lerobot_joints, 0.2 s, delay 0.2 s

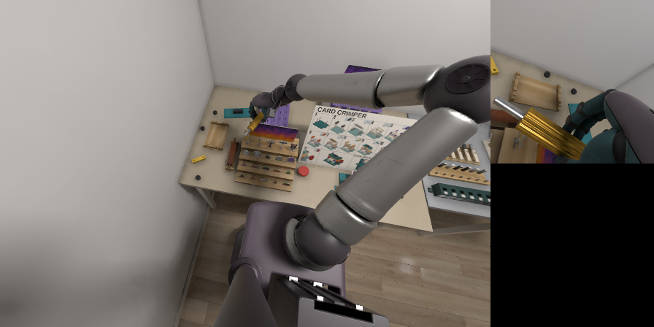R joints 30 46 58 106 -20 22 -40, 501 207 271, 0 1 -100, 40 92 1, 21, tips 15 27 124, 24 63 125, 6 63 125, -10 42 56, -22 42 51. Torso joints 867. Base. Camera 3 166 880, 42 8 -90, 19 -98 0
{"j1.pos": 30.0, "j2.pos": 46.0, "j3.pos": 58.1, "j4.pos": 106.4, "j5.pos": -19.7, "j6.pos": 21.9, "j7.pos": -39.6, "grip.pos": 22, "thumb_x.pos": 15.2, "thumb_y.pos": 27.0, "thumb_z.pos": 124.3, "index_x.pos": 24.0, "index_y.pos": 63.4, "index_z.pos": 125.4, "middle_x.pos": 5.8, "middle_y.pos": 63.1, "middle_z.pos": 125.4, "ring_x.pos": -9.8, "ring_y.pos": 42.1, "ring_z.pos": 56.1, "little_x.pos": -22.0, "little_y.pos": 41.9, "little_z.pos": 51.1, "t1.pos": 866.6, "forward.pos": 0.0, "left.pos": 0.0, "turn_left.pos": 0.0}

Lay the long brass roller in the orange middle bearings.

{"j1.pos": 55.9, "j2.pos": 38.0, "j3.pos": 66.5, "j4.pos": 118.6, "j5.pos": -14.3, "j6.pos": 20.4, "j7.pos": -41.6, "grip.pos": 7, "thumb_x.pos": 17.1, "thumb_y.pos": 51.5, "thumb_z.pos": 116.2, "index_x.pos": 22.5, "index_y.pos": 53.4, "index_z.pos": 122.1, "middle_x.pos": 5.3, "middle_y.pos": 50.2, "middle_z.pos": 119.6, "ring_x.pos": -9.9, "ring_y.pos": 42.3, "ring_z.pos": 56.0, "little_x.pos": -21.7, "little_y.pos": 41.9, "little_z.pos": 51.0, "t1.pos": 866.8, "forward.pos": 0.0, "left.pos": 0.0, "turn_left.pos": 0.0}
